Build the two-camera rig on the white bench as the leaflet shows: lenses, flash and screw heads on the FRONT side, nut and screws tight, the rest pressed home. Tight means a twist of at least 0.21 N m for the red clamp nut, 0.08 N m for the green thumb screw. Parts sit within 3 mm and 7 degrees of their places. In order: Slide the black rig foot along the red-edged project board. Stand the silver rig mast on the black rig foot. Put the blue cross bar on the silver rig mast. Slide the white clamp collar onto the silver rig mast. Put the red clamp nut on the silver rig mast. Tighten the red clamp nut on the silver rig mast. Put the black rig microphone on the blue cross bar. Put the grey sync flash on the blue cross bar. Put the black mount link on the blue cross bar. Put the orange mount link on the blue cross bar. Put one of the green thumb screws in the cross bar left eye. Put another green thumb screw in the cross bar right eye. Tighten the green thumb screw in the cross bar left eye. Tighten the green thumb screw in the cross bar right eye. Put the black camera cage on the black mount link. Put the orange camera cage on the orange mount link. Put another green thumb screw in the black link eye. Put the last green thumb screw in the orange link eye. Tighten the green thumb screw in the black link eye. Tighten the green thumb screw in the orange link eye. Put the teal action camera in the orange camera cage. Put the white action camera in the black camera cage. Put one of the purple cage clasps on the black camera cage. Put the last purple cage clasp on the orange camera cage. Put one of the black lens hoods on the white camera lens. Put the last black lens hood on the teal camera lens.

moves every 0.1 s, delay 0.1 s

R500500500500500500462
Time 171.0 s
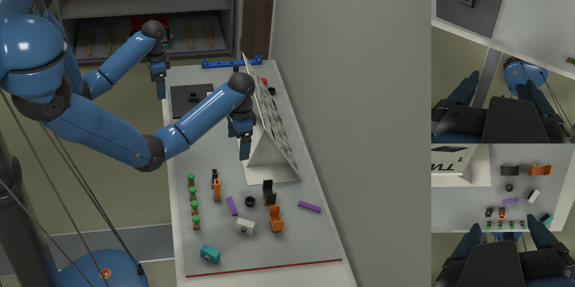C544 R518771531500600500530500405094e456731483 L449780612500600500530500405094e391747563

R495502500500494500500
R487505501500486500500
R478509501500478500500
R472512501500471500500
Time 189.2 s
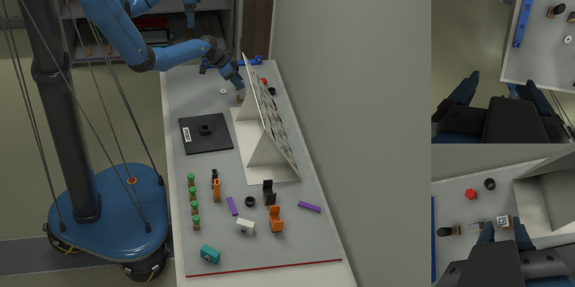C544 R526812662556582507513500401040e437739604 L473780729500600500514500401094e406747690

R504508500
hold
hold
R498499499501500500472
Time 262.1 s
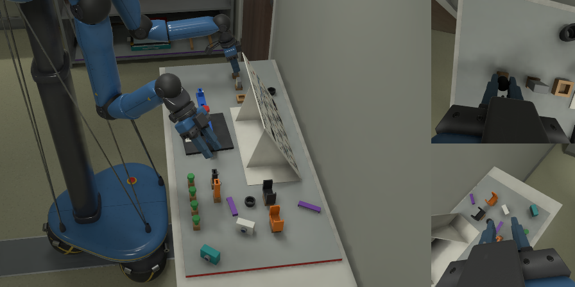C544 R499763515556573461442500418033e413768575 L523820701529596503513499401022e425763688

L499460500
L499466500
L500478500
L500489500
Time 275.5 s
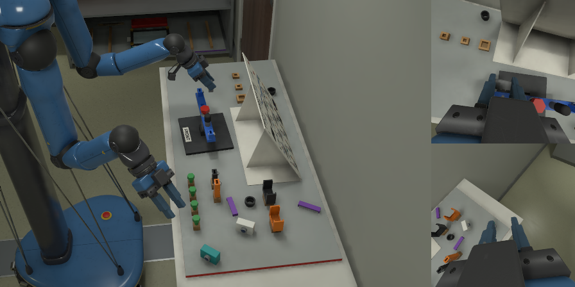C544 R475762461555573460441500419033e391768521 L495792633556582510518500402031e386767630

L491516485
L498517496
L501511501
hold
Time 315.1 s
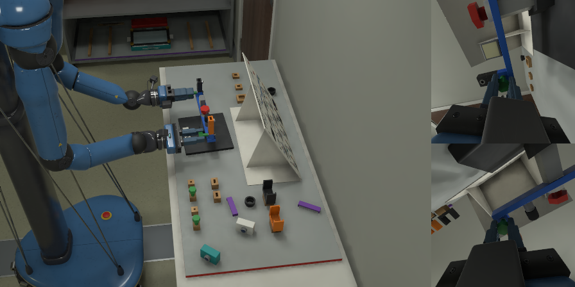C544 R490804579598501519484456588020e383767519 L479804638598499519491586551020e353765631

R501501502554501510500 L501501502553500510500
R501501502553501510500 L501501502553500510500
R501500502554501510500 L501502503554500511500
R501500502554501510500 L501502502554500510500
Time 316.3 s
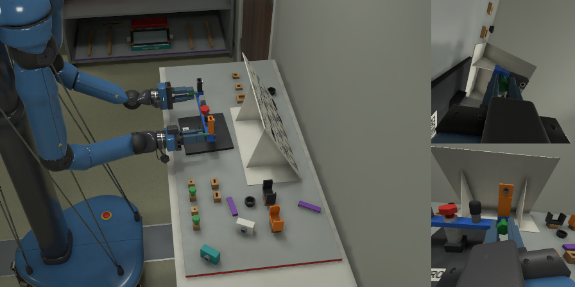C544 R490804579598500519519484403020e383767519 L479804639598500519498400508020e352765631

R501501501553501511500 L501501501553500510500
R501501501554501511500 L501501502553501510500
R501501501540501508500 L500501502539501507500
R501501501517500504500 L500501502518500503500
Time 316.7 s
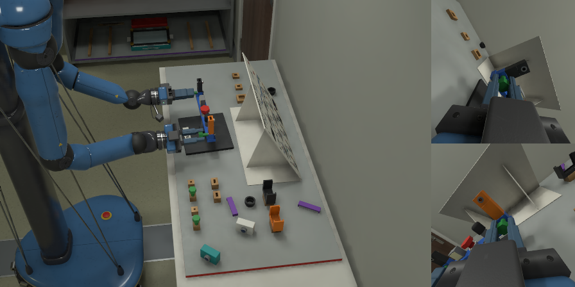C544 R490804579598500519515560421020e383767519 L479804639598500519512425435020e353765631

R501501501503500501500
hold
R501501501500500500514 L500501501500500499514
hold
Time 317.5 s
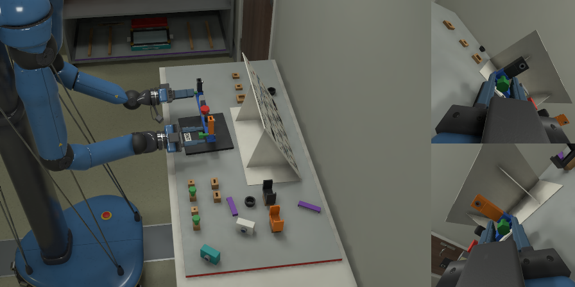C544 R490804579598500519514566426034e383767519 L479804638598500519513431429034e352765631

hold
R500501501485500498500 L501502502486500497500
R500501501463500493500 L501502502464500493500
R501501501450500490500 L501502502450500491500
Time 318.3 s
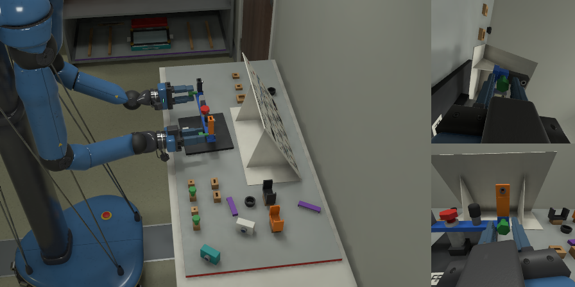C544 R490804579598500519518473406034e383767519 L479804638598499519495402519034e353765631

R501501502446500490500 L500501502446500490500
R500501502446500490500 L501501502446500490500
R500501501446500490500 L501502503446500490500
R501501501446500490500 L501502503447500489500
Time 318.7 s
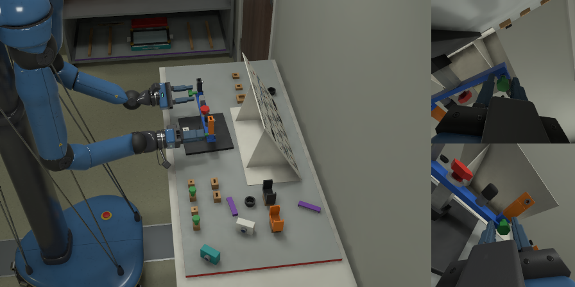C544 R490804579598501519509410457034e383767519 L479804638598500519484449584034e352765631

R501501501446500490500 L501501502447500489500
R501501501446500490500 L501501502446500490500
R501501501446499490500 L501502502446500490500
R501500501446499490500 L501502502446500490500
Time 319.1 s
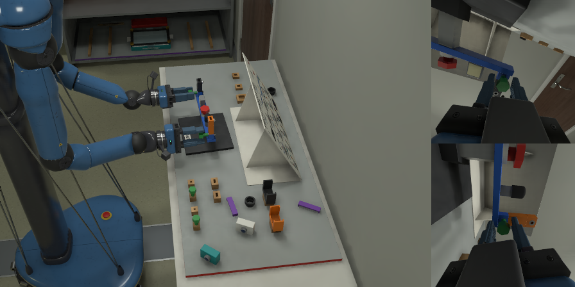C544 R490804579598501518494407537034e383767519 L479804638598500519482529594034e353765631

R500500501447500490500 L501501502446500490500
R500501502447500489500 L500501503446500489500
R501501502446500489500 L500502503446500489500
R501501501446500490500 L501502503446500490500
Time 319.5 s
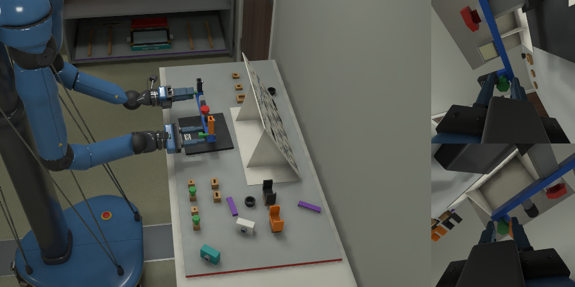C544 R490804579598500518483465592034e383767519 L479804638598499519493591542034e353765631

R501501501446500491475 L501501502447500490475
R501501501460500493500 L501501502461500493500
R501501501483499497500 L501502502482500497500
R501501501496500499500
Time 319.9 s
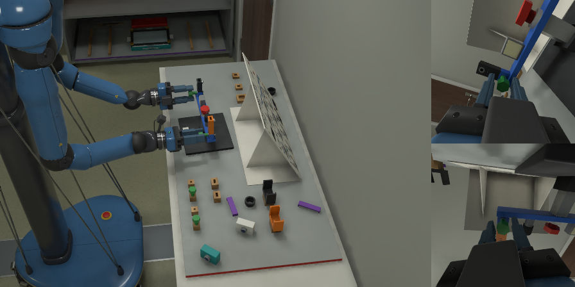C544 R490804579598501518482531593034e383767519 L479804638598500519505597478029e352765631

hold
R500501502500500500500
hold
R501501502514500503500 L501501502514500503500
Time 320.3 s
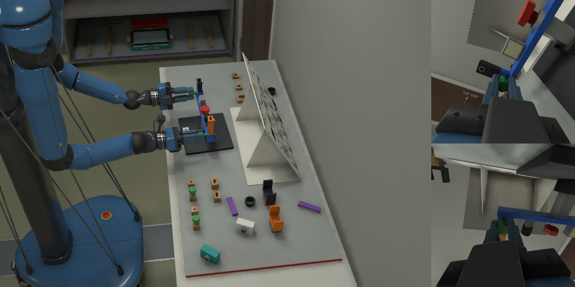C544 R490804579598500518483532593020e383767519 L479804638598500519505597476020e353765631

R501501502537500507500 L501501502536500507500
R501501502550500509500 L501502502550500509500
R501501502553500510500 L501502502553500510500
R501501502554500510500 L501501502554500511500
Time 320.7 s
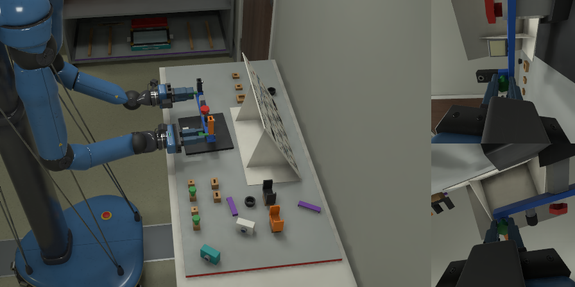C544 R490804579598500518482476595020e383767519 L479804638598499519494595532020e353765631

R501501501554500510500 L501501502554500511500
R501500502554500510500 L501502502553500510500
R501500502554501510500 L501502502553500510500
R501501502554501510500 L501501502554500511500
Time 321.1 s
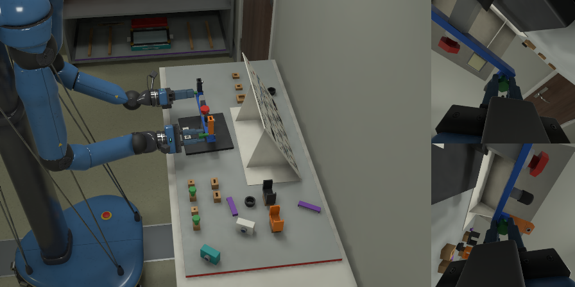C544 R490804579598501519492411545020e383767519 L479804638598499519482539590020e353765631

R501501501553501510500 L501501502554500511500
R501500502553501510500 L501502502554500510500
R501500502554501510500 L500502502553500510500
R501501501554501511500 L500501502553500511500
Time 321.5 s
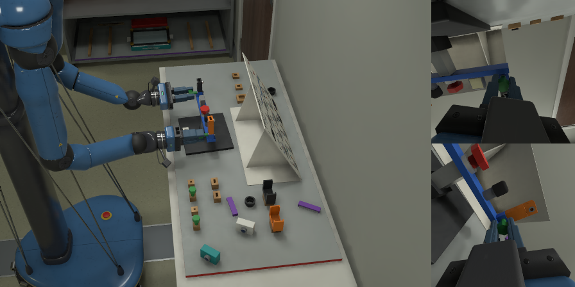C544 R490804579598500519507406466020e383767519 L479804639598499519482457589020e353765631

R501501501554501511500 L501501502554500511500
R501501501554501510500 L500502502554500510500
R501501501554501510500 L500502502554500510500
R501501501554501511500 L501501502554500511500
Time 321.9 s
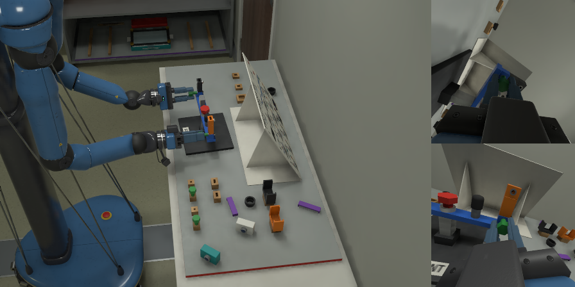C544 R490804579598500519517463409020e383767519 L479804639598499519493404528020e353765631

R501501501553500511500 L501501502553500511500
R501501501553500510500 L500501502553500510500
R500501501554501510500 L500502502554500510500
R500501501539501508500 L501502502539500508500
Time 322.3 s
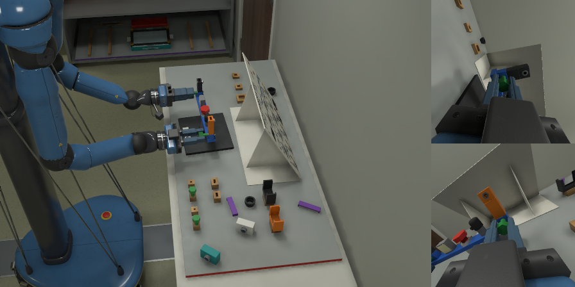C544 R490804579598500519517544412020e383767519 L479804638598499519509414449020e353765631

R501501501517500504500 L501501502517500504500
hold
hold
R500501501500500500514 L500502502500500500514
hold
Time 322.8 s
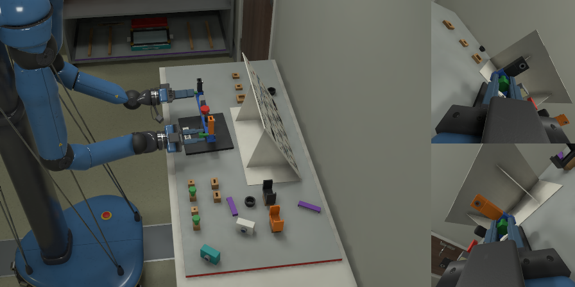C544 R490804579598500519514566426020e383767519 L479804638598500519513431429020e353765631

hold
hold
R501501501
hold
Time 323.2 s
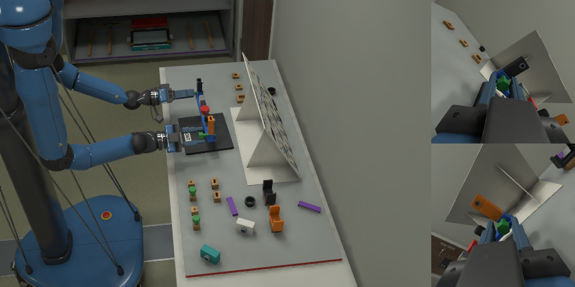C544 R490804579598500519514566426034e383767519 L479804638598499519513431429034e353765631

hold
R501501502485500498500 L501501503485500497500
R501501502462500493500 L501501502462500492500
R501501501448500490500 L501501502448500490500
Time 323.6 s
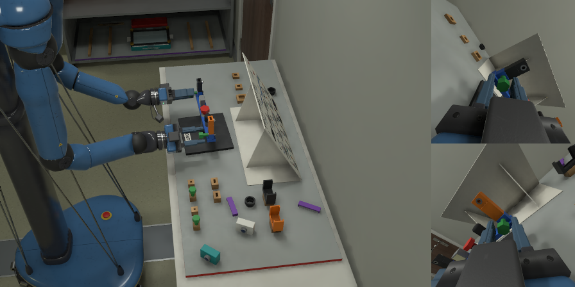C544 R490804579598501519516552416034e383767519 L479804638598499519511419442034e353765631

R501501501444500489500 L501502502444500490500
R500500501444500489500 L501502502444500489500
R500501501444500490500 L501501502444500489500
R501501501444500490500 L501501502444500489500
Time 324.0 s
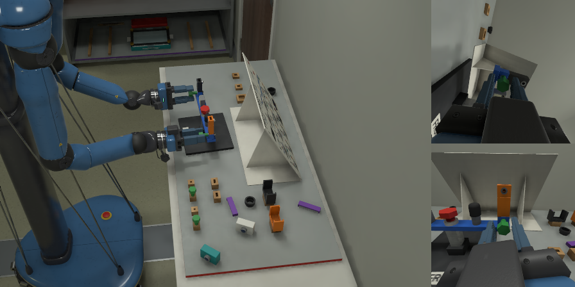C544 R490804579598500519518469407034e383767519 L479804638598499519495403522034e353765631

R501501501444500489500 L500502503444500489500
R501501501444500489500 L501502502444500489500
R501501501444500490500 L501502502444500489500
R501501501444500490500 L501501502444500489500
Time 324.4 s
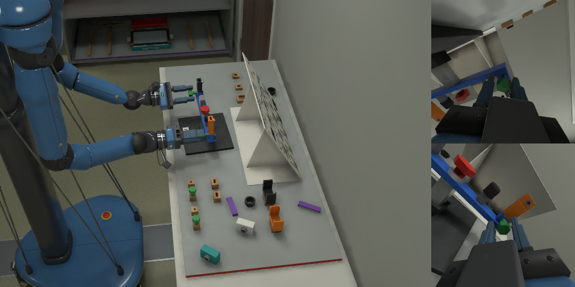C544 R490804579598500518507407463034e383767519 L479804638598499519482455588034e353765631

R500501501444500489500 L501501503444500489500
R500501502444500489500 L501501502444500489500
R501501502444500490500 L501502502444500489500
R501501501444500490500 L501502502444500489500
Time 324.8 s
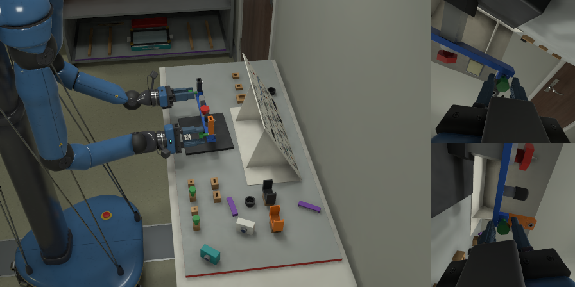C544 R490804579598500518492412546034e383767519 L479804638598499519483540590034e353765631

R501501501444500490500 L501502502444501490500
R501501501443499489500 L501501502444501489500
R501500501443499489500 L500501503444500489500
R500501501444500490500 L500501503444500490500
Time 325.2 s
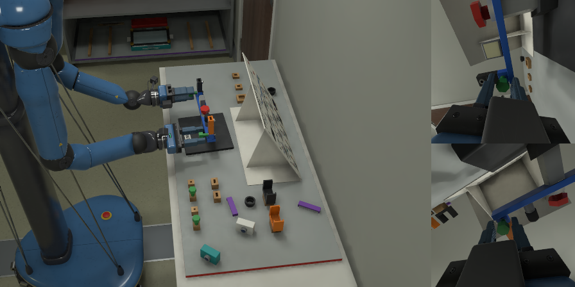C544 R490804579598500519482480596034e383767519 L479804638598499519496596528034e353765631

R500501502444500490500 L501502502444500490500
R501501501444500489500 L501502502444500489500
R501501501444499489500 L501501502444500489500
R501501501444499490500 L501501503444500490500
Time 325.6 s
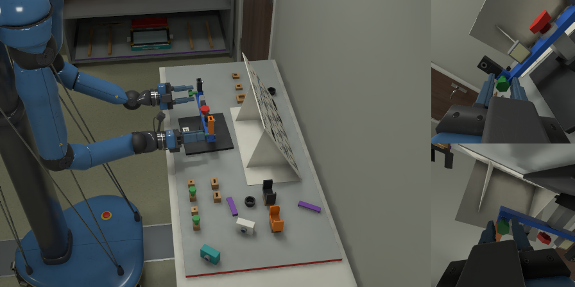C544 R490804579598500518486562577034e383767519 L479804638598499519511584446034e353765631

R501501501444500490475 L501502502444500490475
R501500501459500492500 L500502502459500492500
R500500502482500496500 L501501502481500496500
hold
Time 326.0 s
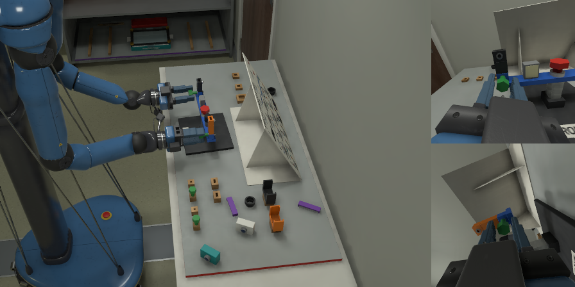C544 R490804579598500518496598520034e383767519 L479804638598499519518529406026e353765631

L501502502
R501501501
hold
R501501501512500503500 L501501502513500503500
R501501501532500507500 L501502502532500506500
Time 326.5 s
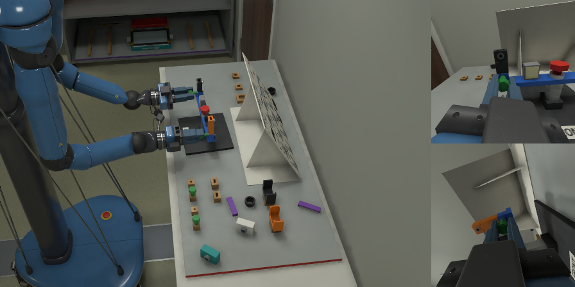C544 R490804579598500518496598520020e383767519 L479804638598499519519527406020e353765631

R501501501544500509500 L501502502544500508500
R501501501547500509500 L501501502547500509500
R501501501548500509500 L501501502547500509500
R501501501548500509500 L501502503547500509500
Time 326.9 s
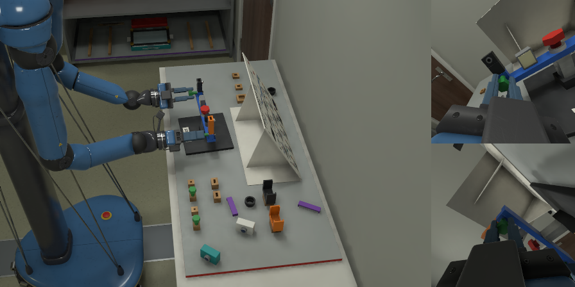C544 R490804579598500519486569571020e383767519 L479804638598499519513577438020e353765631

R501501501548500509500 L501502503547500509500
R501501501548500509500 L501501502547500509500
R501501501548501509500 L501501502547500509500
R501501502548501509500 L501502503547500509500
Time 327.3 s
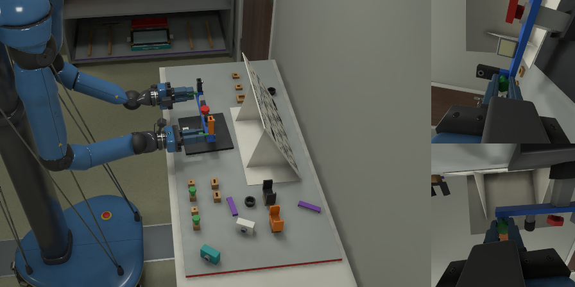C544 R490804579598500519481502598020e383767519 L479804638598499519500600505020e353765631

R501501502548500509500 L501502503547500509500
R502501502548500509500 L501501502547500509500
R502501502548501509500 L501501502547500509500
R501501502548501509500 L501502502547500509500
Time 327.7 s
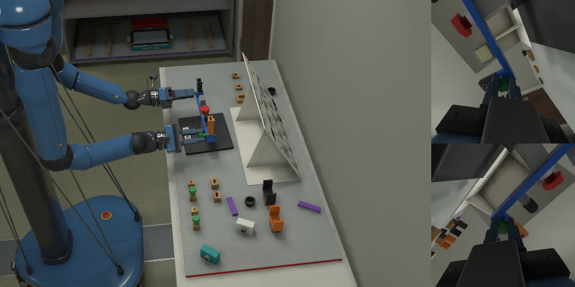C544 R490804579598500519486433573020e383767519 L479804638598499519487571569020e353765631

R501501502548501509500 L501502502547500509500
R502501502548501509500 L501501502547500509500
R502501502548500509500 L501501502547500509500
R501501502548500509500 L501501502547500509500
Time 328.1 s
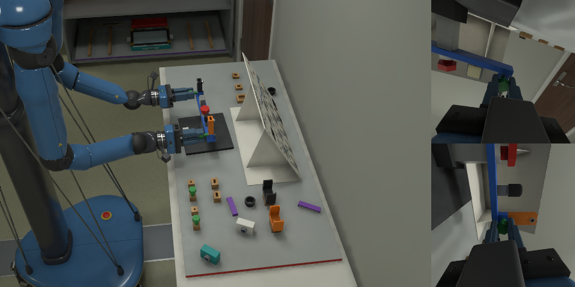C544 R490804579598500519499400509020e383767519 L479804638598499519481505598020e353765631

R501500502547501510500 L501501502547500509500
R501500502547501510500 L501502502547500509500
R501500502548501509500 L500501502547500509500
R501501502548501509500 L500501502547500509500
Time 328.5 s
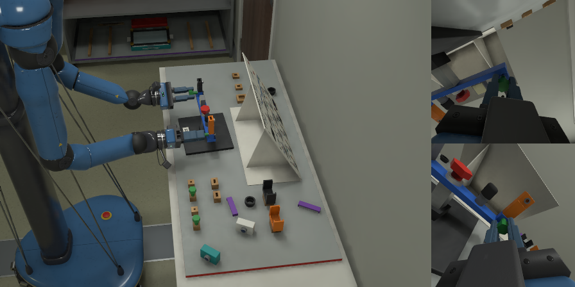C544 R490804579598501519512421440020e383767519 L480804639598500519485437576020e353765631

R501501501548500509500 L501501501547500509500
R501500501548501509500 L501501502547500509500
R501500502548501509500 L501501502547501509500
R501500502548500509500 L500501502547500509500
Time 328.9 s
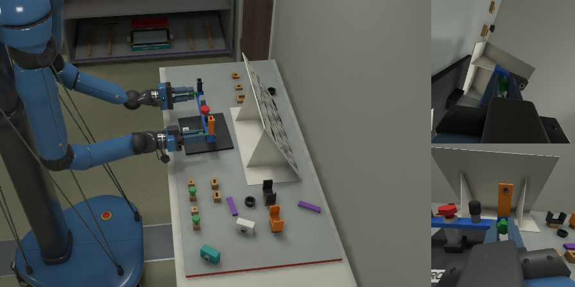C544 R490805579598500519518484403020e383767519 L480804639598500519497401515020e353765631

R501500501535500507500 L500501502535500506500
R501500501516500503500 L501502502516500503500
L500503502
hold
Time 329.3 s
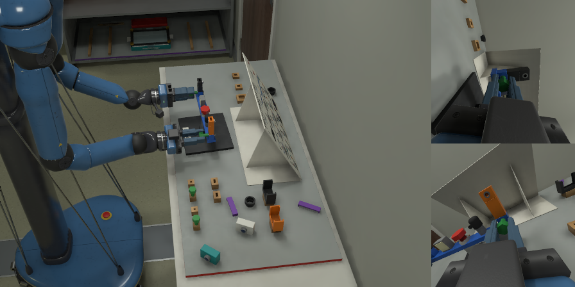C544 R490805579598501519517532407021e383767519 L480803638598499519505405468021e353765631

L501502503500500500500
hold
hold
hold
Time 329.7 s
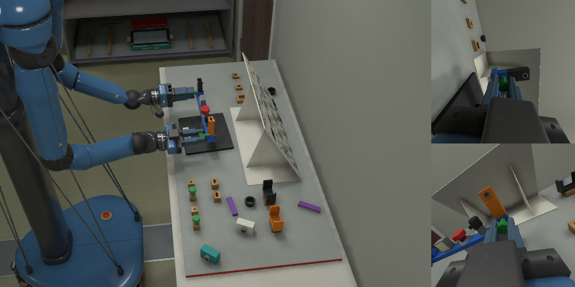C544 R490805579598501519517532407021e383767519 L480803638598499519506405468021e353765631

hold
R501499502502500500510 L500501502500500500510
hold
L501501502501500500500
hold
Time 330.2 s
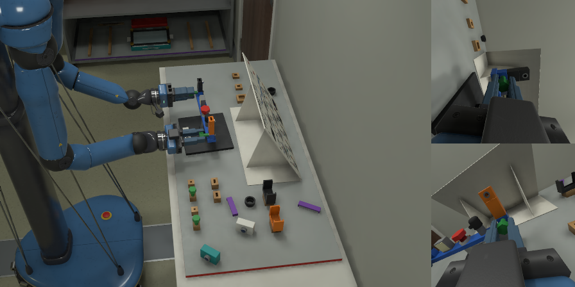C544 R491804579598501519518533407028e383767519 L480803638598500519506405468021e353765631

hold
R500502501
R495502499500501500540 L495502502
R483501496499503501540 L484503500499499499500
